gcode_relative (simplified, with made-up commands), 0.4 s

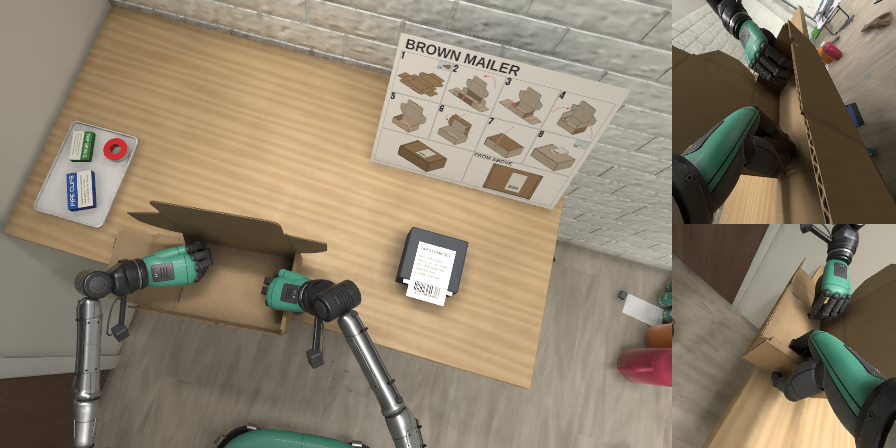R 586 45 875, 6 -3 -100, 6 100 -3, 13, tips 21 37 121, 21 60 122, 5 69 122, -13 78 121, -27 85 110. L 634 248 868, 40 -15 -90, -15 96 -23, 0, tips 11 -35 123, 21 -51 126, 4 -49 123, -12 -57 121, -27 -63 109. Base. Camera 505 -62 1874, 25 4 -97, 15 -99 0

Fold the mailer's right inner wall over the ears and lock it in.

T1 G91 G1 X1.5 Y-6.6 Z-1.4 A-1.8 B0.0 C-0.6 S0.0
T1 M100 (ring) 0.0 -6.2 -1.0
T1 M100 (little) 0.1 1.4 0.1
T2 G91 G1 X0.0 Y0.0 Z0.0 A0.0 B0.0 C0.0 S0.0
M100 (base) 0.1 0.1 0.0
